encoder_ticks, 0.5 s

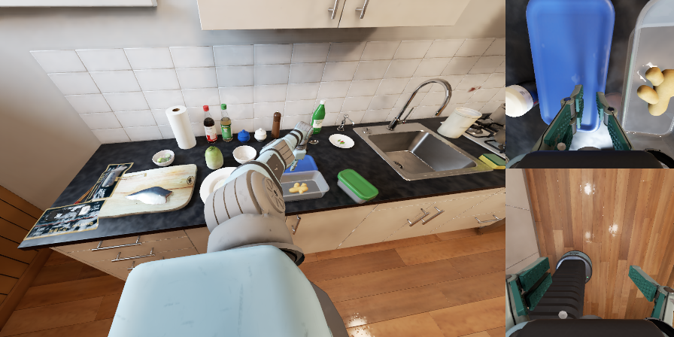R joints 70 0 45 0 -115 0, 553 -212 212, 0 0 -100, 0 -100 0, 120. L joints 36 56 33 36 -80 -44, 318 666 58, 0 15 -99, 0 -99 -15, 21. Torso joints 484. Camera 33 81 658, 10 70 -71, 99 -14 0
2840,2048,2565,2048,738,2048,120,2453,2680,2419,2460,1142,1553,21,484

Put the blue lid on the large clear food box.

2840,2048,2564,2047,739,2048,120,2342,2695,2564,2529,1106,1642,21,484
